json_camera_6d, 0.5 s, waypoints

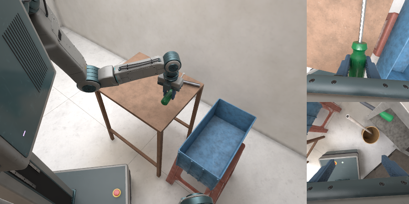R 99 375 584, 1 64 76, 10 76 -64, 110. L 79 -33 997, 1 64 76, 88 36 -31, 33. Camera 1486, -1 -64 -77
{"right": {"position": [0.099, 0.375, 0.584], "rotation": [0.994, -0.084, 0.063, 0.105, 0.760, -0.642], "gripper": 0.110}, "left": {"position": [0.079, -0.033, 0.997], "rotation": [0.470, -0.677, 0.566, 0.883, 0.356, -0.307], "gripper": 0.033}}

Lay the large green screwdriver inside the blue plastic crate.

{"right": {"position": [0.099, 0.375, 0.584], "rotation": [0.994, -0.085, 0.062, 0.105, 0.760, -0.641], "gripper": 0.110}, "left": {"position": [0.260, 0.062, 0.934], "rotation": [0.703, -0.548, 0.454, 0.712, 0.531, -0.460], "gripper": 0.000}}
